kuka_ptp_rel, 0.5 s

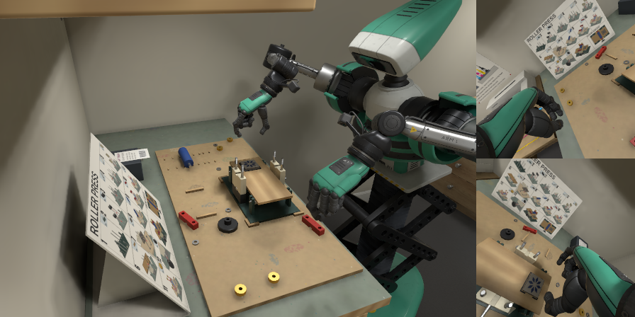R joints 125 45 -93 116 73 -84 74, 526 -95 997, 2 -1 -100, 100 -3 2, 40, tips 15 9 116, 15 84 118, 6 43 74, -10 40 65, -22 39 59. L joints 147 78 -118 117 81 -70 41, 525 307 983, 0 0 -100, -100 0 0, 4, tips 15 -38 125, 24 -56 125, 6 -57 125, -10 -40 66, -21 -39 60. Torso joints 161. Base. Camera 898 767 1415, -31 -82 -47, -94 35 1

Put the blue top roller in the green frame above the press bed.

R: PTP_REL {A1 0.05, A2 -0.03, A3 0.12, A4 0.12, A5 -0.06, A6 -0.09, A7 0.18}
R: GRIP(57.1)
R: SET_thumb({thumb_x 3.3, thumb_y -12.6, thumb_z 7.0})
R: SET_index({index_x 3.9, index_y 14.1, index_z 7.0})
R: SET_middle({middle_x -1.0, middle_y 13.7, middle_z 34.7})
L: PTP_REL {A1 0.03, A2 0.08, A3 0.01, A4 0.08, A5 -0.02, A6 -0.04, A7 0.00}
